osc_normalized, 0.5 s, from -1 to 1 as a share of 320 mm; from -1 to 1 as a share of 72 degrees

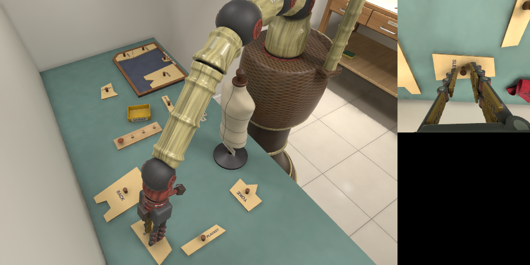R 789 382 36, 23 5 -97, -21 98 0, 30. Base. Camera 790 725 852, -29 -59 -75, -89 45 -1

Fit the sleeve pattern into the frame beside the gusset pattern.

[0.000, 0.000, 0.000, 0.000, 0.000, 0.000, 0.91, 0.000, 0.000, 0.000]
